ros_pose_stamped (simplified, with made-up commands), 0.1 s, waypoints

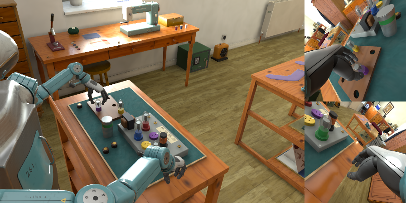R 581 60 104, 0 0 -100, 81 58 0, 32, tips 15 23 125, 21 70 126, 4 70 126. L 243 627 87, 0 0 -100, -100 9 0, 42, tips 15 -18 125, 21 -75 126, 4 -75 125. Base. Camera 419 -603 915, 9 82 -56, 100 -9 3
right_pose: {position: {x: 0.5810, y: 0.0598, z: 0.1038}, orientation: {x: -0.457, y: -0.890, z: 0.000, w: 0.001}}
right_gripper: {position: 0.0319}
right_thumb: {thumb_x: 0.0152, thumb_y: 0.0232, thumb_z: 0.1245}
right_index: {index_x: 0.0210, index_y: 0.0701, index_z: 0.1255}
right_middle: {middle_x: 0.0042, middle_y: 0.0701, middle_z: 0.1256}
left_pose: {position: {x: 0.2434, y: 0.6274, z: 0.0870}, orientation: {x: 0.674, y: -0.739, z: 0.001, w: 0.000}}
left_gripper: {position: 0.0421}
left_thumb: {thumb_x: 0.0147, thumb_y: -0.0182, thumb_z: 0.1245}
left_index: {index_x: 0.0215, index_y: -0.0752, index_z: 0.1256}
left_middle: {middle_x: 0.0039, middle_y: -0.0754, middle_z: 0.1250}
base: {forward: 0.0000, left: 0.0000, turn_left: 0.000}

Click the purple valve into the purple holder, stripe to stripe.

right_pose: {position: {x: 0.5810, y: 0.0588, z: 0.1041}, orientation: {x: -0.457, y: -0.889, z: 0.000, w: 0.001}}
right_gripper: {position: 0.0325}
right_thumb: {thumb_x: 0.0154, thumb_y: 0.0232, thumb_z: 0.1246}
right_index: {index_x: 0.0210, index_y: 0.0707, index_z: 0.1252}
right_middle: {middle_x: 0.0042, middle_y: 0.0696, middle_z: 0.1252}
left_pose: {position: {x: 0.2435, y: 0.6275, z: 0.0870}, orientation: {x: 0.674, y: -0.738, z: -0.001, w: -0.001}}
left_gripper: {position: 0.0355}
left_thumb: {thumb_x: 0.0147, thumb_y: -0.0242, thumb_z: 0.1245}
left_index: {index_x: 0.0215, index_y: -0.0693, index_z: 0.1256}
left_middle: {middle_x: 0.0039, middle_y: -0.0704, middle_z: 0.1250}
base: {forward: 0.0001, left: -0.0004, turn_left: 0.000}
